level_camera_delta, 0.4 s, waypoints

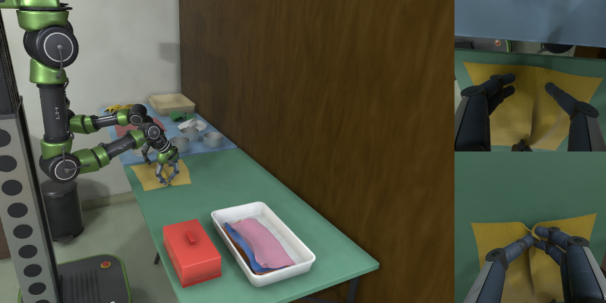R -228 707 1297, -2 100 0, -92 -2 -39, 0, tips 0 0 143, 12 15 144, -12 12 146. L -313 696 1474, -1 100 0, 92 1 40, 48, tips 0 33 146, 12 -32 147, -12 -33 147. Base. Camera 1523, 1 40 92, 100 -3 0

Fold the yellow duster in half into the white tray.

R500501500500500500500t500516490i500495498m500482493 L501508500500500500501t500500500i500500500m500500500 B500500500
